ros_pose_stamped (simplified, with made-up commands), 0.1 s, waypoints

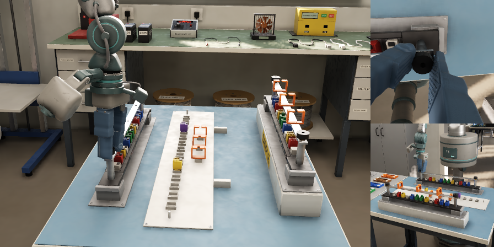R 518 -50 106, -2 -13 -99, -14 -98 13, 23. Base. Camera 874 -800 504, -22 90 -38, 97 24 1
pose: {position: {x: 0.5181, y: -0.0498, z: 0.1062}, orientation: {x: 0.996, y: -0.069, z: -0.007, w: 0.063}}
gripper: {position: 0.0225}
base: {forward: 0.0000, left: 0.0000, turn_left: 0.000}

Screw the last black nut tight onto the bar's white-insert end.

pose: {position: {x: 0.5109, y: -0.0472, z: 0.1059}, orientation: {x: 0.926, y: -0.373, z: -0.026, w: 0.058}}
gripper: {position: 0.0156}
base: {forward: -0.0002, left: 0.0002, turn_left: 0.000}
